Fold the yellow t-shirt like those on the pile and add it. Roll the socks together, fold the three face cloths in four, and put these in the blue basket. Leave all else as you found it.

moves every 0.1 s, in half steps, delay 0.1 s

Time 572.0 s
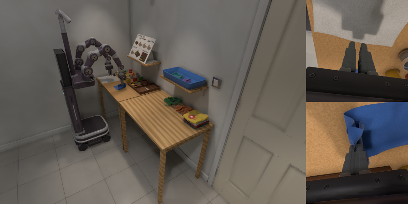C531 R410725735499600499446500584003e378610714 L363717795504600494584500554011e322604782

R461500550
R461508550
R462518546
R464528542
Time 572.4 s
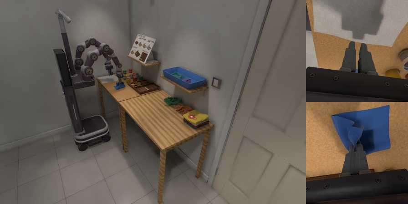C531 R401725746499600499446500584003e373610720 L363717796504600494584500554011e322604782

R471540533
R478546524
R487540515
R494528505
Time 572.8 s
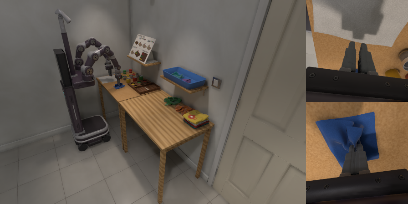C531 R396734753499600499446500584003e372616727 L363717796504600494584500554011e322604782

R496514500
hold
hold
hold
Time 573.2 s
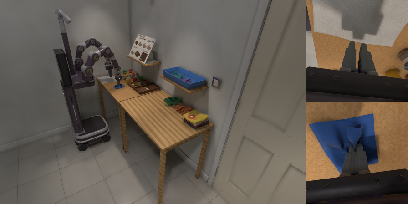C531 R396737753499600500446500584003e373618729 L363717796504600494584500554011e322604782

hold
hold
R502500498
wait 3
R493498507502500498520
R487496515502500498522
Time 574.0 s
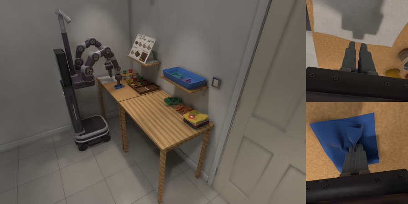C531 R396737753499600500446500584003e373619729 L363717796504600494584500554011e322604782

R489496511
R495500507
R491504511
R484504522
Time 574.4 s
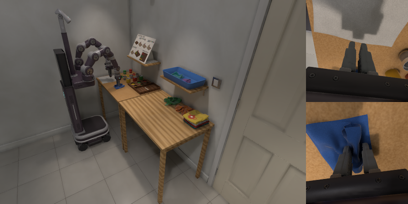C531 R394737756500600500446500584025e371619730 L362717796504600494584500554011e322604782

R481502528
R481500528500500500503
R482498524
R484492520
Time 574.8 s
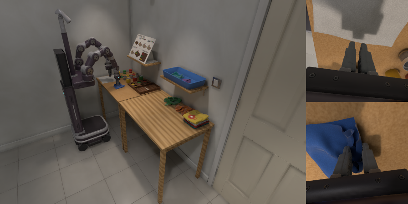C531 R391738761500600500446500584028e369620734 L363717796504600494584500554011e322604782

R489482513
R495472507
R501472494
R510476481500500500507
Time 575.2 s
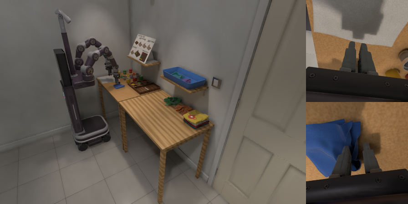C531 R389735764500600500446500584028e366618734 L363717796504600494584500554011e322604782

R521476464
R529476451500500500504
R535484444
R536492442500500500503
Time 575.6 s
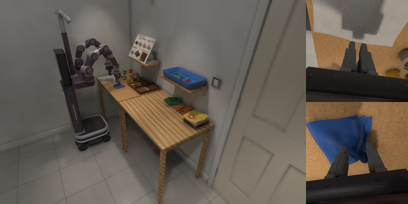C531 R393730758500600501446500584039e368613729 L363717796504600494584500554011e322604782

R538496438
R538496438
R529498451
R519498468498500498500
